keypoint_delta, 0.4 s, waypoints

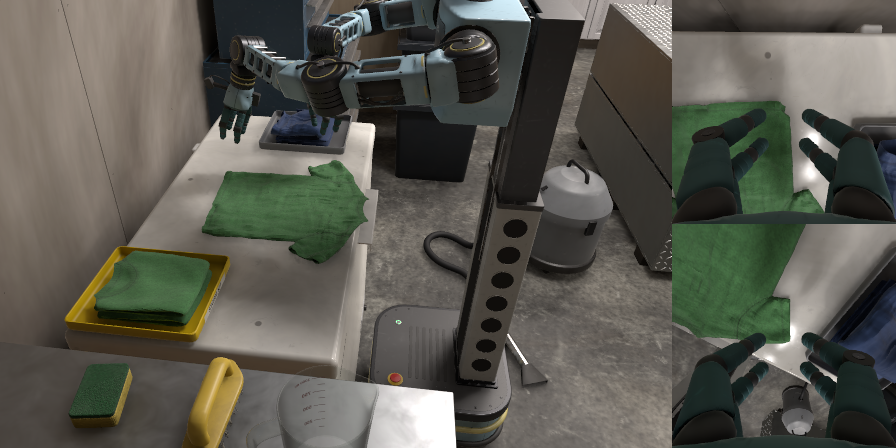R -23 628 1319, 0 100 0, -43 0 90, 36, tips 19 -26 131, 19 26 131, -19 26 131, -19 -26 131. L -259 630 1275, -26 97 3, 13 0 99, 36, tips 19 26 131, 19 -26 131, -19 -26 131, -19 26 131. Base. Camera 764, 1 59 81, 100 -1 0

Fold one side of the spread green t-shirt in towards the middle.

R500596501499501495495501503t500501500i500500500m500500500r500500500 L498595501502499500502499500t500500500i500500500m500500500r500501500
